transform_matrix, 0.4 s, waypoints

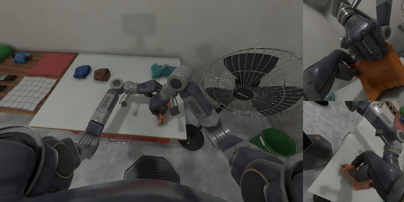R 361 -21 926, 0 -31 -95, -2 95 -31, 4, tips 16 40 123, 21 58 125, 4 59 125, -13 55 122, -27 56 109. L 464 -17 925, 4 -74 -67, -3 67 -74, 5, tips 17 -41 122, 21 -61 126, 4 -60 125, -13 -54 121, -28 -56 110. Base. Head 5 57. Camera 103 6 1431, 54 5 -84, 9 -100 0
right matrix: -1.000 -0.018 0.002 0.361 -0.017 0.951 -0.310 -0.021 0.004 -0.310 -0.951 0.926; gripper: 0.004; thumb: 0.016 0.040 0.123; index: 0.021 0.058 0.125; middle: 0.004 0.059 0.125; ring: -0.013 0.055 0.122; little: -0.027 0.056 0.109
left matrix: -0.999 -0.030 0.040 0.464 -0.050 0.669 -0.742 -0.017 -0.004 -0.743 -0.669 0.925; gripper: 0.005; thumb: 0.017 -0.041 0.122; index: 0.021 -0.061 0.126; middle: 0.004 -0.060 0.125; ring: -0.013 -0.054 0.121; little: -0.028 -0.056 0.110
base: 0.000 0.000 0.000
head: 0.086 0.994

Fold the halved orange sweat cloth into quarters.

right matrix: -1.000 -0.016 0.001 0.361 -0.016 0.951 -0.309 0.002 0.004 -0.309 -0.951 0.912; gripper: 0.000; thumb: 0.018 0.056 0.116; index: 0.020 0.048 0.121; middle: 0.004 0.053 0.122; ring: -0.013 0.054 0.121; little: -0.027 0.055 0.109
left matrix: -0.999 -0.032 0.041 0.465 -0.051 0.668 -0.742 0.007 -0.004 -0.743 -0.669 0.911; gripper: 0.000; thumb: 0.017 -0.057 0.115; index: 0.021 -0.047 0.121; middle: 0.004 -0.054 0.123
